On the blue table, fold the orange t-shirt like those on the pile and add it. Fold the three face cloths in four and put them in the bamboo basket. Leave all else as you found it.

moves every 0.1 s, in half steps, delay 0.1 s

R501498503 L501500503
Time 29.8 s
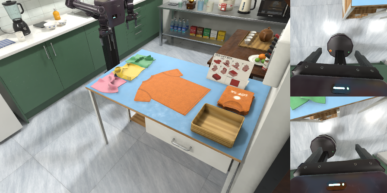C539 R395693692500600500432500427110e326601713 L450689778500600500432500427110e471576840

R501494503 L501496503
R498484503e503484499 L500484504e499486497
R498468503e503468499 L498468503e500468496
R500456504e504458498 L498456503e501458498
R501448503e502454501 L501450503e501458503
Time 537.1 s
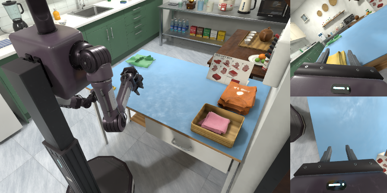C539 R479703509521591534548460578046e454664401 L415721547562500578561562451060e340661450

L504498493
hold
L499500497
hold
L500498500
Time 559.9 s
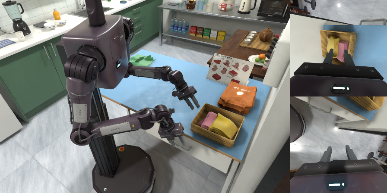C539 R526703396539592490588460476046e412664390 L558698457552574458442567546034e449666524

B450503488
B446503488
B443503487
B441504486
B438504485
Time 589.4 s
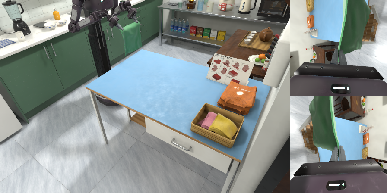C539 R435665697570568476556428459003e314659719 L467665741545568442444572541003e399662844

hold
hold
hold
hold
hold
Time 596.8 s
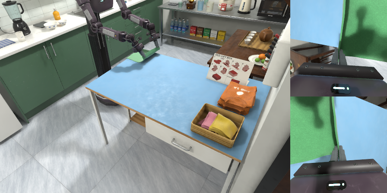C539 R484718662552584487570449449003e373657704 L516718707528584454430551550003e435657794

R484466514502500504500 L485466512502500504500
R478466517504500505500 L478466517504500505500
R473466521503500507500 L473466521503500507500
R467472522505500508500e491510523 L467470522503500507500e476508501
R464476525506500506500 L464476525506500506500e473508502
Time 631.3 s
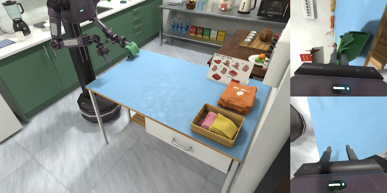C539 R408703615535591479578460452048e301663635 L450705699579523443482597513010e344651779

L507438500510500514500
L506438501510500514500
L504442500509500512500
L503448499507500511500
L502458501506500509500e499496502
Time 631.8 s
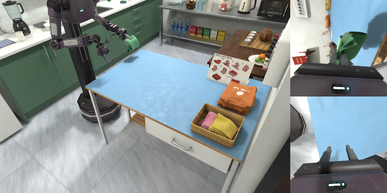C539 R408703615535591479578459452048e301663635 L452688698575538446469593522010e343647784

L499468502506500506500e498498499
L497478501504500505500
L499488502
hold
hold
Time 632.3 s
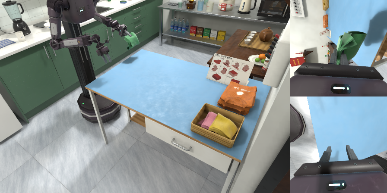C539 R408703615535591479578459452048e301663635 L453683698574542447466591525010e343647785

hold
hold
hold
hold
hold
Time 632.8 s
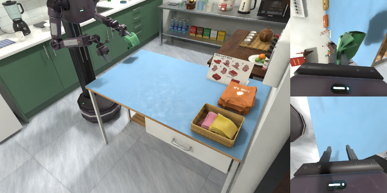C539 R408703615535591479578459452048e301663635 L453683698574542447466591525010e343647785

hold
hold
hold
hold
hold
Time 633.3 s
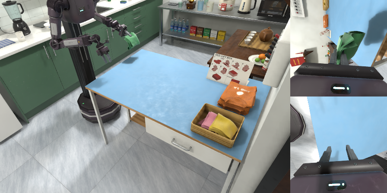C539 R408703615535591479578459452048e301663635 L453683698574542447466591525010e343647785

hold
hold
hold
hold
hold
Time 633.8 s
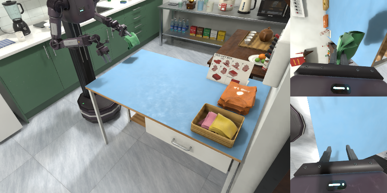C539 R408703615535591479578459452048e301663635 L453683698574542447466591525010e343647785

hold
B500497500
B500491500
B499485500
B498480499
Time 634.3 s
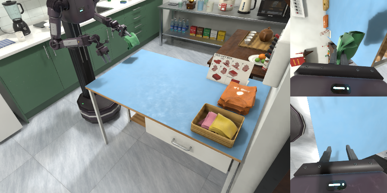C539 R406703613534591479578460452048e299663632 L451683696574542447466591524010e341647782

B498474499
B498469499
B498464499
B498459499
B498455499
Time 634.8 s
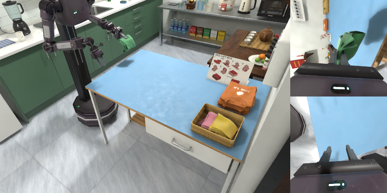C539 R395703597534591479578459452048e288663618 L441683681573542446466591525010e331647767

B497451499
B497447498
B497444498
B497441498
B496438498
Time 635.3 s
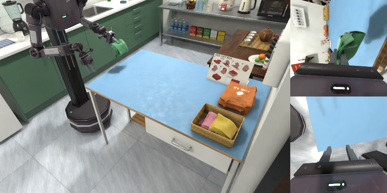C539 R378703572534591479577459451048e271663593 L424683655573542446467591525010e315647742

B496435498
B496434498
B496433499
B496432498
B496432498
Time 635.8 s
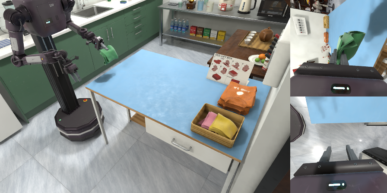C539 R358703545534591478577459451048e254663570 L404683628573542446467591525010e298647719

B496433498
B496434498
B496435498
B496436499
B497438499
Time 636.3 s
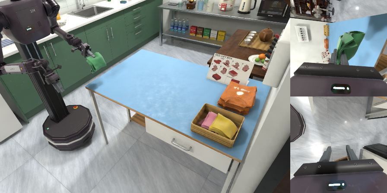C539 R336703514534591478577459450048e232663540 L383683597572542445467591525010e277647688

B497441498
B497445498
B497448499
B497452499
B497456498
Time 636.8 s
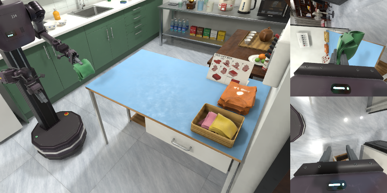C539 R316703486534591478576460450048e209663510 L363683568572542445467591526010e256647658

B498461498
B498465499
B498470500
B499476500
B499482499
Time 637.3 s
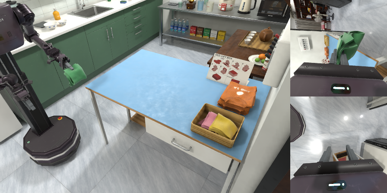C539 R305703472534591478576460450048e200663497 L353683554572542445467591526010e247647645

B499487499
L500500504 B499492500
B500497500
B503500501
B507500502
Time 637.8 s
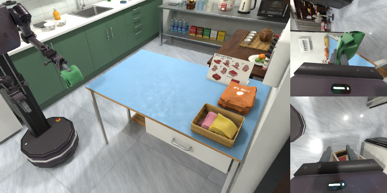C539 R302703468534591478576459450048e196663492 L350683550572542444467591526010e244647640

B510500502
B513499502
B517499504
B521499505
B524499505
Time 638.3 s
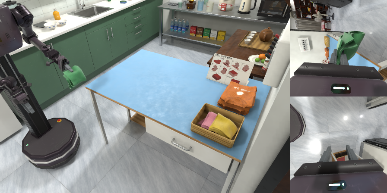C539 R310703465534591478577459451048e204663487 L357683547573542445467591525010e249647635

B527498506
B530498507
B534498507
B537498508
B540498509
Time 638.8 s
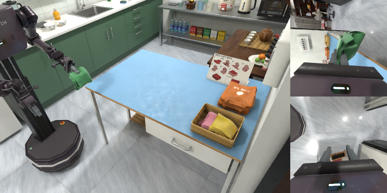C539 R327703457535591479578459453048e220663476 L371683540574542447466591524010e261647626

B542497509
B545497509
B548497510
B550498511
B551497512
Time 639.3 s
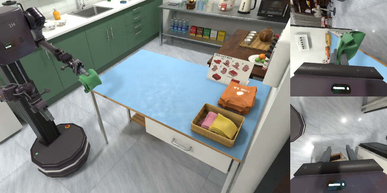C539 R352703445536591481580459456048e244663461 L393683530576542450466591523010e280647612

B553497512
B556497512
B558497513
B559497513
B560497513
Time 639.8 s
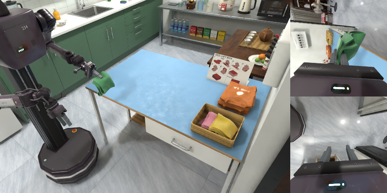C539 R383703433536591482582460460048e274663443 L419683520578542454464591522010e303647596

B561497513
B562497514
B564496514
B564496514
B563497514
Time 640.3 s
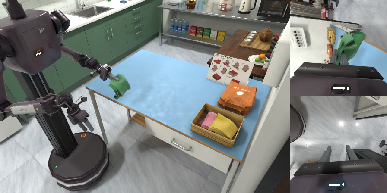C539 R417703421537591484584459464048e309663426 L450683510581542458463591520010e329647580

B563497514
B564497514
B563496513
B562496513
B562497514
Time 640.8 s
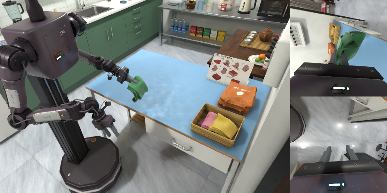C539 R450703412538591486586460468048e337663413 L478683503582542462462591518010e351647568

B561497514
B560497513
B558497512
B557497512
B555497512
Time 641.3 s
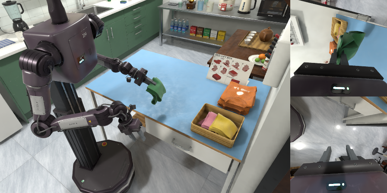C539 R484703404539591488587460472048e372663399 L508683496584542466461591516010e378647555

B553497512
B551497511
B549497511
B546497510
B544498510
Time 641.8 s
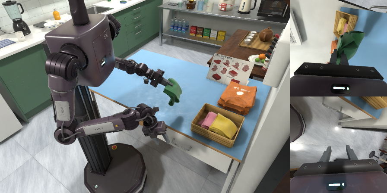C539 R517703398539591490588460477048e408663387 L536683491586542470461591514010e406646542

B541498509
B538498508
B535498507
B532498507
B529498507
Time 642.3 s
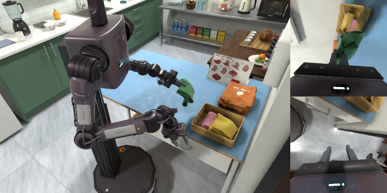C539 R538703395539591491589460479048e430663381 L554683489587542473460591513010e423646536

B526498506
B522499505
B519499504
B515499503
B512499502
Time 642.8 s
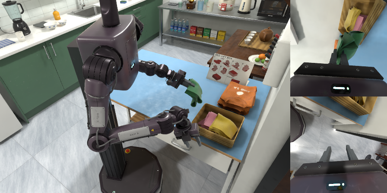C539 R550703394540591492589460481048e441663378 L565683488587542474460591512010e432646533

B508500502
B505500501
hold
hold
hold
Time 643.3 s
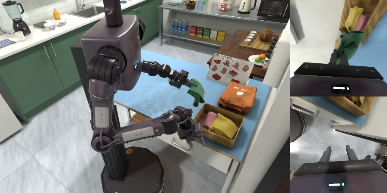C539 R553703394540591492589460481048e445663377 L567683487587542475460591512010e435646532

hold
hold
hold
hold
hold
L503498492500502500500
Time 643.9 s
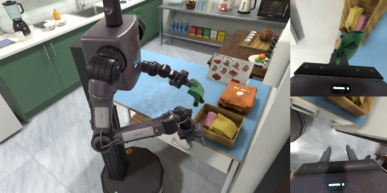C539 R553703394540591492589460481048e446663377 L567683487587542475460591512010e435647532

L511496483499504502500
L517498476501508503500
L522498469501510503500
L525498464501510503500
L526498462501512503500
